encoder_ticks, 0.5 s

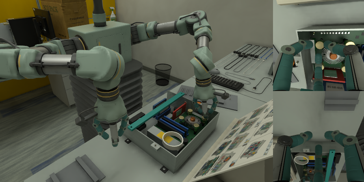R joints 115 51 -109 101 -109 106 42, 491 -303 187, 0 0 -100, -87 49 0, 32, tips 0 -24 147, 21 12 147, -21 12 147. L joints 108 19 -122 87 -107 81 -21, 585 134 90, 17 14 -98, 46 -89 -4, 28, tips 0 22 147, 19 -11 147, -19 -11 146. Torso joints 314. Base. Camera 833 -525 587, -62 59 -51, 70 72 -2
3353,2631,804,3193,811,3251,2529,32,0,-24,147,21,12,147,-21,12,147,3271,2261,662,3035,830,2967,1806,28,0,22,147,19,-11,147,-19,-11,146,314,0,0,2048

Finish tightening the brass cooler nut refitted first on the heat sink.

3353,2631,804,3193,811,3251,2529,32,0,-24,147,21,12,147,-21,12,147,3255,2263,662,3034,820,2954,1825,28,0,21,147,19,-11,147,-19,-11,147,314,0,0,2048
